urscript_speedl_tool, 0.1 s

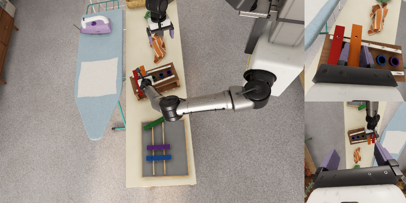R -110 883 685, -3 97 -26, -96 -10 -27, 94. L -280 1299 706, -23 56 80, 96 0 28, 31. Base. Camera 1483, -16 92 37, 99 17 0

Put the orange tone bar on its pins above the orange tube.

speedl(in_tool([0.000, 0.000, 0.000, 0.00, 0.00, 0.00]), a=5) # right
rq_move(0) # right
speedl(in_tool([-0.032, -0.005, 0.013, 0.00, 0.00, 0.00]), a=5) # left
rq_move(200) # left
set_base([0.000, 0.000, 0.00])
